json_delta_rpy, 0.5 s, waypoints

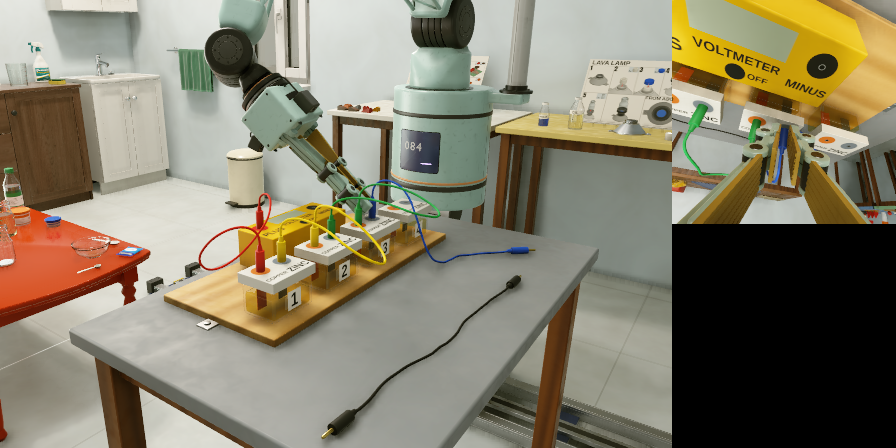R 775 220 105, -18 69 -70, -97 -25 0, 11. Camera 1572 746 388, -77 -55 -32, -59 81 0

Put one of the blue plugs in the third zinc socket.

{"arm": {"position": {"x": -0.2, "y": 0.3, "z": -5.3}, "rotation": {"roll": -0.2, "pitch": -0.1, "yaw": 0.0}, "grip": 0.00}}
